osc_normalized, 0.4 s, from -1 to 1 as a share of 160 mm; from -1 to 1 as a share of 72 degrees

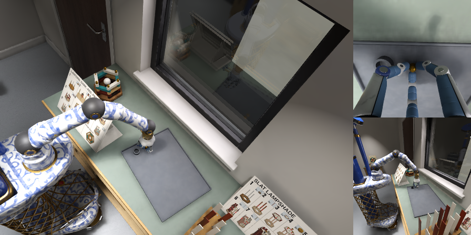R 548 -249 23, 0 0 -100, 78 -63 0, 16, tips 0 -15 146, 15 9 146, -13 8 146. Base. Camera 58 -717 1423, 47 30 -83, 71 -69 15

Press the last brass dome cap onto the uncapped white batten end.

[0.000, 0.000, 0.000, 0.000, 0.000, 0.000, 0.65, 0.000, -0.032, 0.001, 0.016, 0.010, -0.002, -0.024, 0.010, 0.007, 0.000, 0.000, 0.000]
